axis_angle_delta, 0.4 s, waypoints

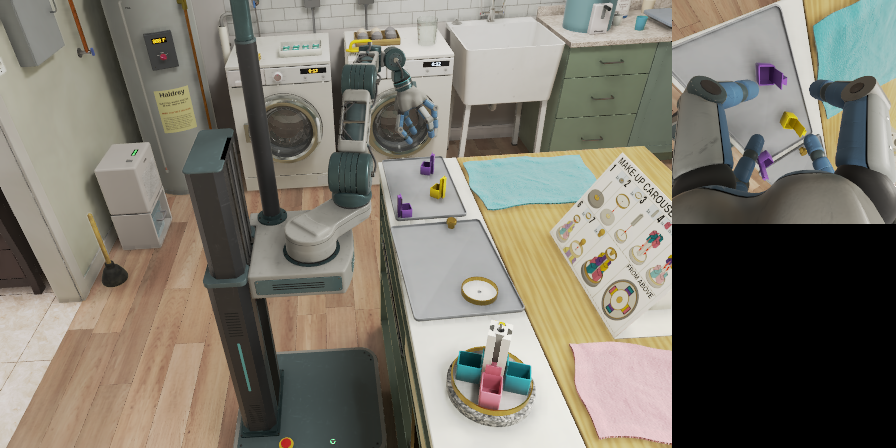R 436 468 171, 36 -16 -92, 38 -87 30, 87, tips 0 -53 157, 53 0 158, 0 53 157, -53 0 158. Base. Camera 147 -1126 961, -1 81 -59, 100 -3 -5

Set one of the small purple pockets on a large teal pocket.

position: 0.0 0.0 -0.6; rotation: 0.55 0.83 -0.03 0.1; gripper: 6.5; thumb: 0.0 1.2 0.0; index: -1.2 0.0 0.0; middle: 0.0 -1.2 0.0; ring: 1.2 0.0 0.0
